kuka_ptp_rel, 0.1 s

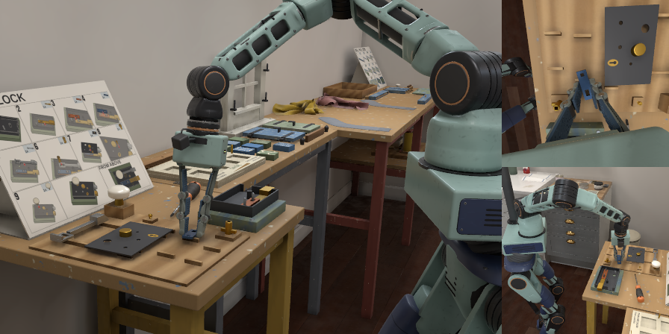R joints 59 62 59 106 -59 47 -54, 512 -92 27, 8 16 -98, 98 -17 5, 20. Torso joints 385. Base. Camera 410 1008 429, -1 -97 -25, -100 0 4

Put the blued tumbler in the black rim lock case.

GRIP(9.3)
